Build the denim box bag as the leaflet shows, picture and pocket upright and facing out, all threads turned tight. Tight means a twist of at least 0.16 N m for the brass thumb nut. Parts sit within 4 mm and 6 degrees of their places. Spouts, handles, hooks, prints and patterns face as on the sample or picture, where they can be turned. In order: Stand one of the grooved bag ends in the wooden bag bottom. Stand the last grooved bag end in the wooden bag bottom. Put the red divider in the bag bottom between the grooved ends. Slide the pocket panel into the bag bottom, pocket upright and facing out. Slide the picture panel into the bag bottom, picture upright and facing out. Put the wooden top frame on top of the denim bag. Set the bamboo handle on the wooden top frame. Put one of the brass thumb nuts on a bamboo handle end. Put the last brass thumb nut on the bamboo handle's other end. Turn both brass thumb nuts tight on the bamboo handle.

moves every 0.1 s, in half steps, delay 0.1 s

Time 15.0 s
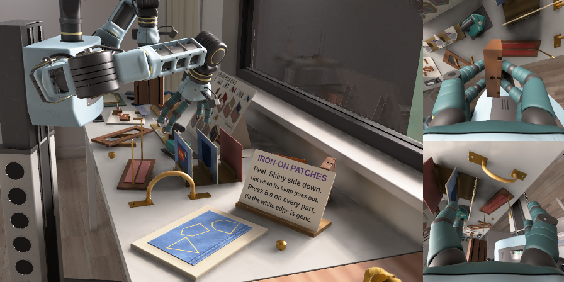C518 R481587568473591532425501434112t519434631i519566631m481566631r481434631e438546503 L447565637501600509499509400021t519518631i519481631m481482631r481519631e428509705

hold
hold
hold
hold
hold
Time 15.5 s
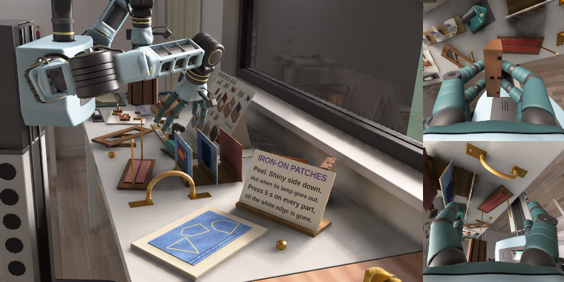C518 R483588568471590532426500433112t519434631i519566631m481566631r481434631e438546503 L448566637499600509500509400021t519518631i519481631m481482631r481519631e427509705

hold
hold
hold
hold
hold
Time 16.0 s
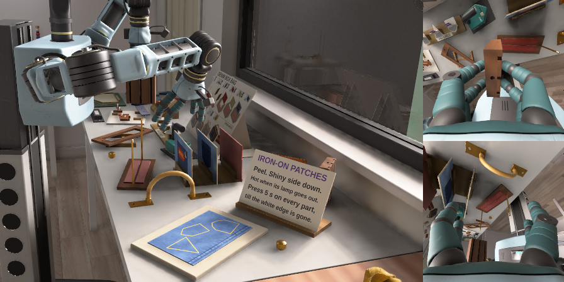C518 R482588568472590532426500433112t519434631i519566631m481566631r481434631e438546503 L447566637500600509500509400021t519518631i519481631m481482631r481519631e427509705

hold
hold
hold
L500520500497500501500
L498540499496502499500
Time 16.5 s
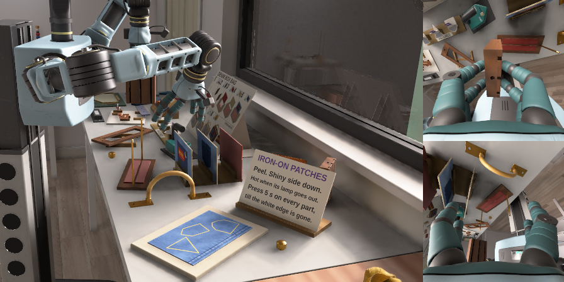C518 R481587568472591532426500433112t519434631i519566631m481566631r481434631e438546503 L447566637500600509500509400021t519518631i519481631m481482631r481519631e427509706

L498556499
L498558499496502499500
L497546501
L499530502
Li500520492r500480491
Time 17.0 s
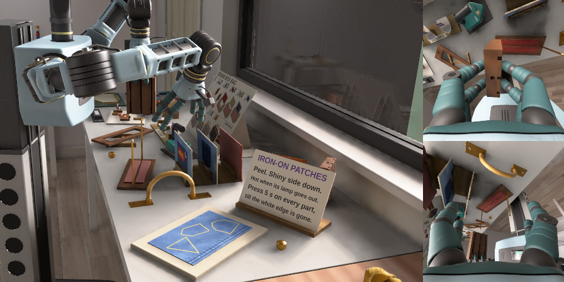C518 R481587568472591532426500433112t519434631i519566631m481566631r481434631e438546503 L447575636500600507500507400021t519518631i519481631m481482631r481519631e429512706

hold
L497500501
hold
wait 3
L497504501
L496508499499500497500
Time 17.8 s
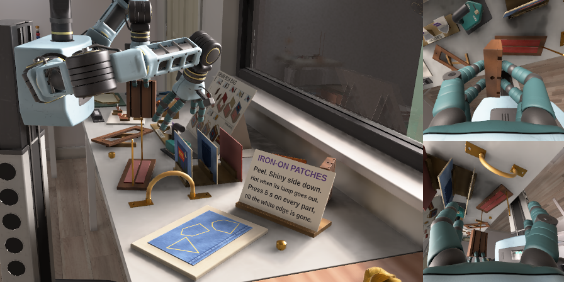C518 R481587568472591532426500433112t519434631i519566631m481566631r481434631e438546503 L447577636500600507500507400021t519518631i519481631m481482631r481519631e430512707

L496512499
L497514501
L497514501e501498496
L499516502
L497516501
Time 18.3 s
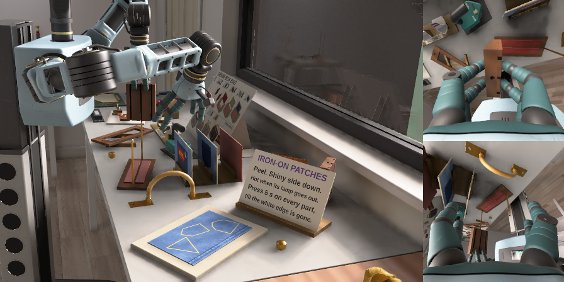C518 R481587568472591532426500433112t519434631i519566631m481566631r481434631e438546503 L447580636501600506500506400021t519518631i519481631m481482631r481519631e430512706

L497514501
L497510501
hold
hold
hold
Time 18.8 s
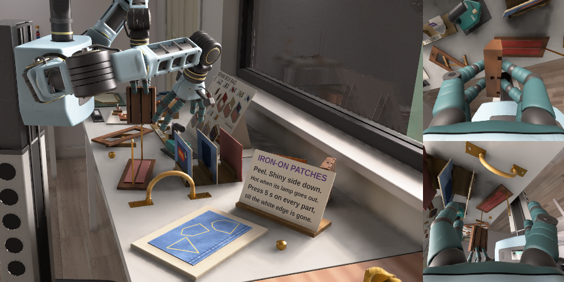C518 R481587568472591532426500433112t519434631i519566631m481566631r481434631e438546503 L447583636501600506500506400021t519518631i519481631m481482631r481519631e431512706

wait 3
L498514503
L498532503
L498554503
L498568503
L497584501e529510478
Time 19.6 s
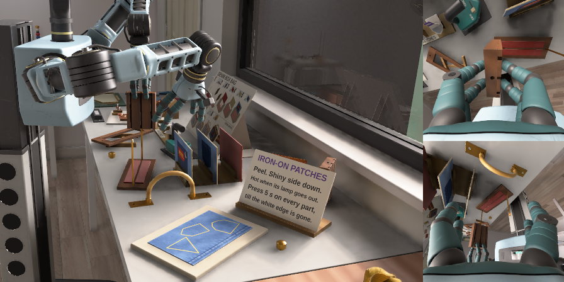C518 R481587568472591532426500433112t519434631i519566631m481566631r481434631e438546503 L447588636501600506500506400021t519518631i519481631m481482631r481519631e432513705

L496594502e533510471
L496600502500502500500e538514468
L496598502e540516464
L496582502e535516468
L497562501e528512473
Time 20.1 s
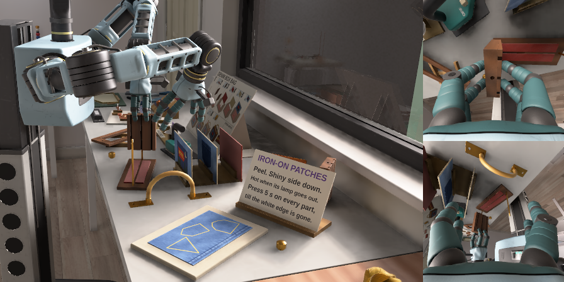C518 R481587568472591532426500433112t519434631i519566631m481566631r481434631e438546503 L447609636501600507499507400021t519518631i519481631m481482631r481519630e441516698

L497544501e520510480
L496532502e514508485
Le508506491
L497508501
L497502501
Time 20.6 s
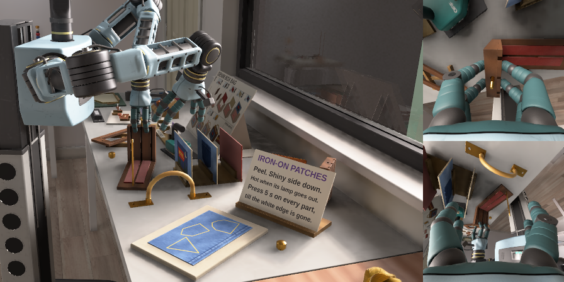C518 R481587568472591532426500433112t519434631i519566631m481566631r481434631e438546503 L447616636501600507499507400021t519518631i519481631m481482631r481519630e444517696

hold
hold
R517504478498520499500t500512500i500488500m500488500r500512500 Lt500494498i500510496m500509497r500490496
R538508453495542497500 Lt500501500i500501500m500501500r500500501
R557514427493562496500t500511500i500489500m500489500r500511500 Lt500502500i500498500m500498500r500502500
R568516415493572496500t500510499i500490499m500490499r500510499 Lt500504500i500496500m500496500r500504500
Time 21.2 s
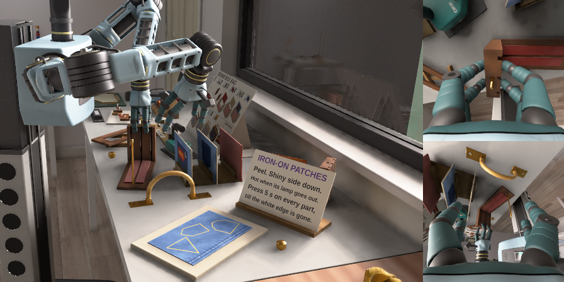C518 R485588564476591534418500443095t519445631i519556632m481556632r481444632e435547501 L447616636501600507499507400023t519520631i519481631m481481631r481520631e444517695

R575518408491578496500t500503501i500496501m500496501r500504501 Lt500508500i500491500m500491500r500508500
R578518407491582496500t500515500i500477500m500477500r500523500 L499496502t500508500i500491500m500491500r500508500
R578518407489584498500t500503500i500496500m500496500r500504500 L499474502t500505500i500494500m500494500r500505500
R579518406489584498500t500502499 L499448502i500498500
R579518406488582500500 L498418503
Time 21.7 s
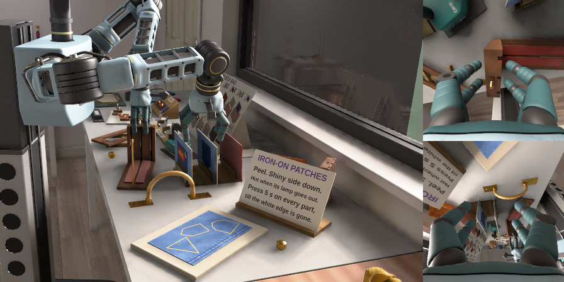C518 R501592546497593536400499494069t519457632i519541632m481541632r481459632e432549498 L447614636501600507499507400040t519528631i519472631m481472631r481528631e442517697

R578518407488582500500e512496508 L498398503
R578518407489582502500e519490515 L498398503
R578516410489582502500 L499412502
R576516413491578503500 L497442501
R567514424491570503500 L497468501
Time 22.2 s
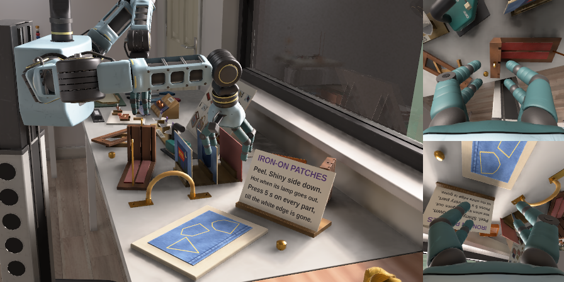C518 R517596527513596526412499548076t519454631i519546631m481546631r481454631e435548500 L447596636501600506499506400040t519528631i519472631m481472631r481528631e435514704

R544510448494550501500
R523504472496528499500
hold
hold
hold
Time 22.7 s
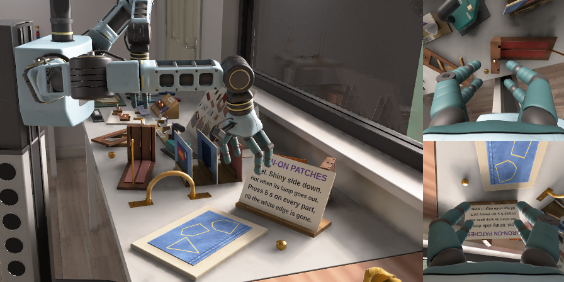C518 R525598518518597519428499569076t519454631i519546631m481546631r481454631e438548503 L447593636501600507499507400040t519528631i519472631m481472631r481528631e434514704

hold
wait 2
R498496503 L499500504
hold
R499498504
hold
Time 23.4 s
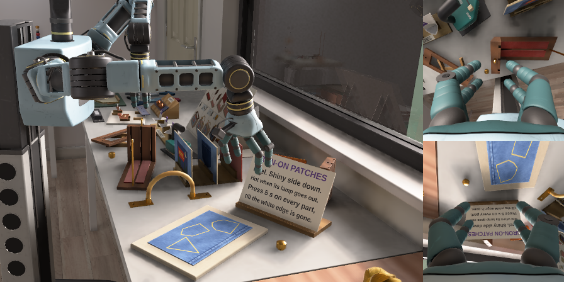C518 R525598518518597519428500570076t519454631i519546631m481546631r481454631e438548503 L447593636501600507499507400040t519528631i519472631m481472631r481528631e434514704

hold
hold
hold
B503500503
B511499513
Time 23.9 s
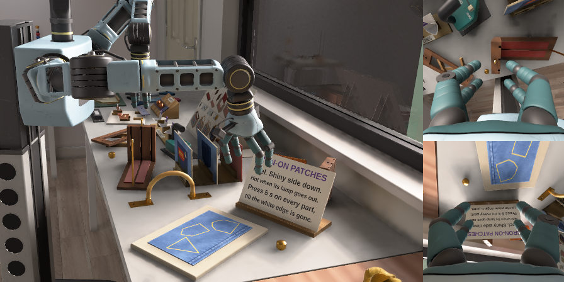C518 R525598519518597519428500569076t519454631i519546631m481546631r481454631e439548503 L447593637501600507499507400040t519528631i519472631m481472631r481528631e435514705

B523498526
R505502503 B535498538
B544498547
B549498553
B549497555
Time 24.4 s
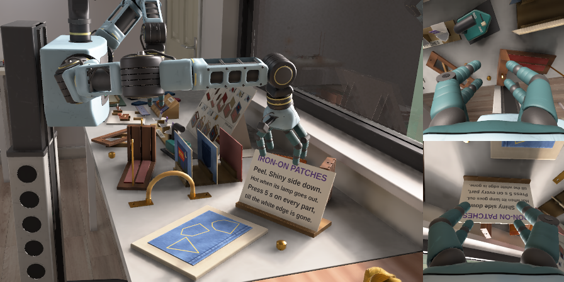C518 R558598541515597521419500558076t519454631i519546631m481546631r481454631e474548513 L463594646500600507514507401040t519528631i519472631m481472631r481528631e440514712

B547497552
B541498546
B533499536
B521499524
B509499511
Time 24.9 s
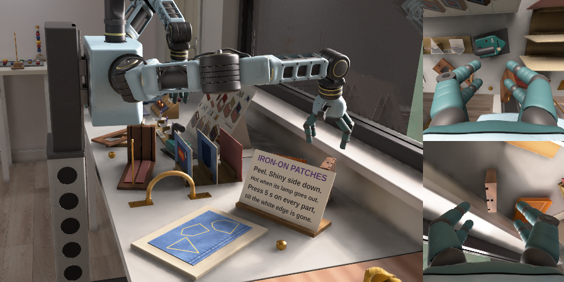C518 R586598569511597523411500545076t519454631i519546631m481546631r481454631e505548526 L477594658499600506528507404040t519528631i519472631m481472631r481528631e444514719

hold
hold
hold
hold
hold
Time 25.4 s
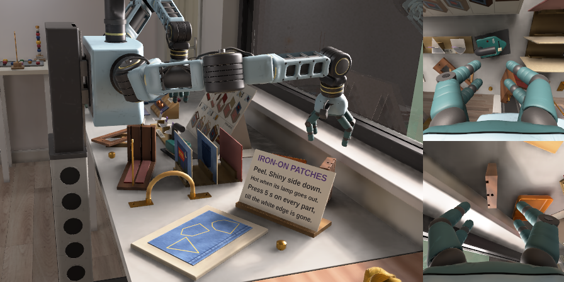C518 R587598570512597523410500544076t519454631i519546631m481546631r481454631e509548529 L477593659499600507529507405040t519528631i519472631m481472631r481528631e444514720

hold
hold
hold
hold
hold
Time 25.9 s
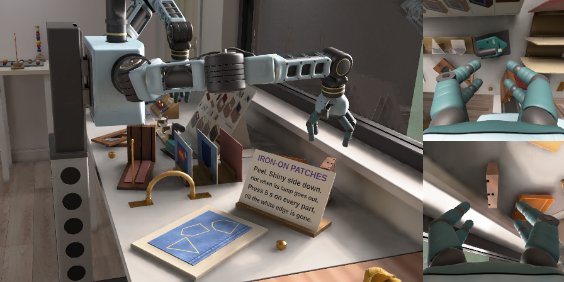C518 R587598570512597523410500544076t519454631i519546631m481546631r481454631e509548529 L477593659499600507529507405040t519528631i519472631m481472631r481528631e444514720

R499522502t500505500i500496500m500496500r500504500
R499544502t500512500i500489500m500489500r500511500
R499562502t500512500
R501564503t500505500i500490500m500490500r500510500
R499548502t500503500i500495500m500495500r500505500
